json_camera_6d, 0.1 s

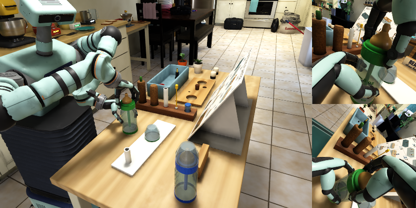R -110 -3 809, 3 87 49, 75 -35 56, 52, tips 13 7 105, 17 71 105, 3 72 105. L -110 55 842, 58 75 -32, -76 35 -54, 53, tips 14 -8 104, 19 -73 105, 4 -74 105. Base. Camera 1331, -4 -86 -51
{"right": {"position": [-0.110, -0.003, 0.809], "rotation": [-0.659, -0.353, 0.664, 0.751, -0.346, 0.562], "gripper": 0.052, "thumb": [0.013, 0.007, 0.105], "index": [0.017, 0.071, 0.105], "middle": [0.003, 0.072, 0.105]}, "left": {"position": [-0.110, 0.055, 0.842], "rotation": [0.297, -0.559, -0.774, -0.762, 0.350, -0.545], "gripper": 0.053, "thumb": [0.014, -0.008, 0.104], "index": [0.019, -0.073, 0.105], "middle": [0.004, -0.074, 0.105]}, "base": [0.000, 0.000, 0.000]}

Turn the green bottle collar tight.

{"right": {"position": [-0.109, -0.003, 0.809], "rotation": [-0.255, -0.474, 0.843, 0.967, -0.149, 0.209], "gripper": 0.037, "thumb": [0.014, 0.026, 0.103], "index": [0.017, 0.061, 0.105], "middle": [0.004, 0.066, 0.104]}, "left": {"position": [-0.110, 0.054, 0.842], "rotation": [0.295, -0.558, -0.776, -0.761, 0.353, -0.544], "gripper": 0.038, "thumb": [0.018, -0.055, 0.086], "index": [0.017, -0.040, 0.098], "middle": [0.004, -0.056, 0.101]}, "base": [0.000, 0.000, 0.000]}
